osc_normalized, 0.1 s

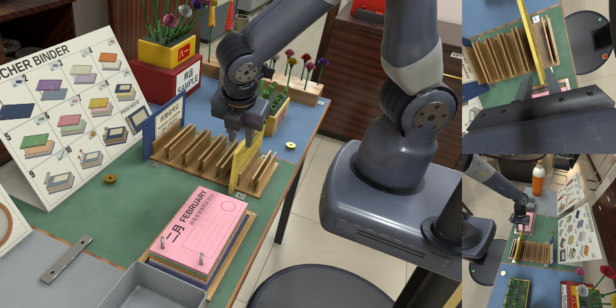R 377 94 156, 0 -34 -94, -100 0 0, 29. Base. Camera 158 784 621, 26 -77 -58, -91 -40 11

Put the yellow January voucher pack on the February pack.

[0.003, 0.004, -0.088, 0.000, 0.000, 0.000, 0.47, 0.000, 0.000, 0.000]
